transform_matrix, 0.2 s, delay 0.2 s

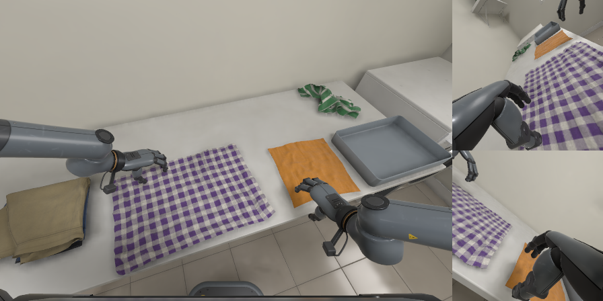R 376 -248 928, 29 8 -95, 91 27 30, 68, tips 17 4 124, 27 89 125, 6 88 125, -16 87 121. L 489 254 912, 9 -7 -99, -63 77 -11, 61, tips 17 -8 123, 27 -85 124, 6 -86 125, -16 -86 121. Base. Head 0 52. Camera 124 1 1504, 62 0 -78, 0 -100 0
right matrix: -0.284 0.913 0.293 0.376 0.959 0.273 0.080 -0.248 -0.007 0.303 -0.953 0.928; gripper: 0.068; thumb: 0.017 0.004 0.124; index: 0.027 0.089 0.125; middle: 0.006 0.088 0.125; ring: -0.016 0.087 0.121
left matrix: -0.769 -0.634 0.086 0.489 -0.639 0.766 -0.069 0.254 -0.022 -0.108 -0.994 0.912; gripper: 0.061; thumb: 0.017 -0.008 0.123; index: 0.027 -0.085 0.124; middle: 0.006 -0.086 0.125; ring: -0.016 -0.086 0.121
base: 0.000 0.000 0.000
head: -0.001 0.902

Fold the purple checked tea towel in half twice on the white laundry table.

right matrix: -0.313 0.909 0.275 0.393 0.950 0.300 0.090 -0.241 -0.001 0.289 -0.957 0.931; gripper: 0.055; thumb: 0.017 0.016 0.124; index: 0.027 0.081 0.125; middle: 0.006 0.083 0.125; ring: -0.016 0.083 0.121
left matrix: -0.825 -0.563 0.058 0.520 -0.565 0.823 -0.056 0.237 -0.016 -0.079 -0.997 0.902; gripper: 0.058; thumb: 0.017 -0.011 0.124; index: 0.027 -0.082 0.124; middle: 0.006 -0.085 0.125; ring: -0.016 -0.083 0.121
head: -0.003 0.902
